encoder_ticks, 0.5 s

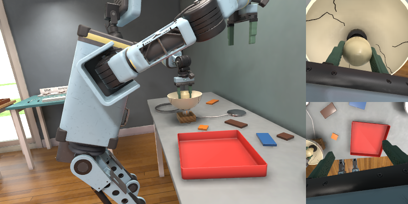R joints 137 33 -84 67 -77 116 -142, 553 -265 437, 0 0 -100, 0 -100 0, 110. L joints 120 30 -104 105 -85 79 159, 462 109 150, -1 0 -100, -99 10 1, 55. Torso joints 445. Base. Camera 26 -936 438, 21 94 -26, 96 -25 -10
3605,2426,1093,2810,1167,3365,430,110,3418,2384,865,3245,1079,2945,3852,55,445,0,0,2048

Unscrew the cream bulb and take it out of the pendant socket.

3601,2428,1092,2813,1167,3363,431,110,3417,2383,861,3246,1079,2941,3884,52,446,0,0,2048
